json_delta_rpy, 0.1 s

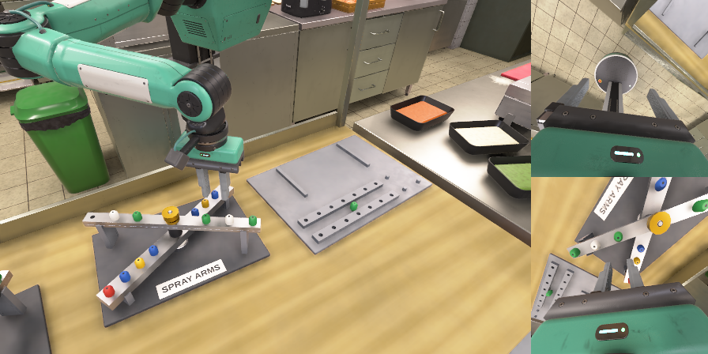R 491 -574 124, 0 0 -100, -93 -38 0, 28. L 370 27 353, 1 0 -100, 0 -100 0, 110. Base. Camera 823 -899 549, -42 64 -65, 83 56 1

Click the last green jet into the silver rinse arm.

{"right": {"position": {"x": 16.3, "y": 16.0, "z": -3.3}}}
